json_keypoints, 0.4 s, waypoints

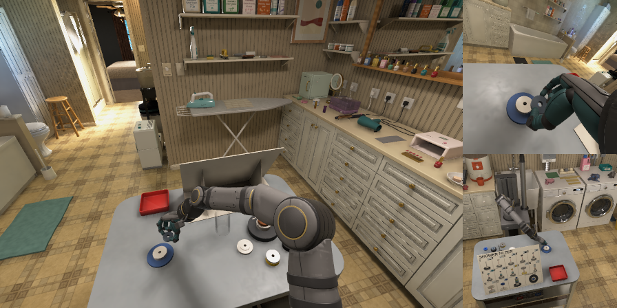R 508 251 945, -27 28 -92, 73 69 -1, 16, tips 14 19 90, 14 59 91, 5 37 56. Base. Camera 28 139 1537, 84 -19 -51, -22 -98 0
{"arm": {"points": [541.0, 218.1, 1055.4, 495.2, 239.0, 945.0, 521.4, 263.9, 944.8], "thumb": [13.7, 18.8, 90.4], "index": [14.1, 58.7, 91.2], "middle": [5.1, 36.7, 56.0]}, "base": [0.0, 0.0, 0.000]}

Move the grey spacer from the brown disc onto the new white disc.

{"arm": {"points": [539.0, 253.1, 1015.4, 493.5, 273.4, 905.0, 515.7, 297.2, 905.0], "thumb": [13.6, 20.9, 89.5], "index": [14.0, 55.4, 90.2], "middle": [5.1, 36.7, 55.9]}}
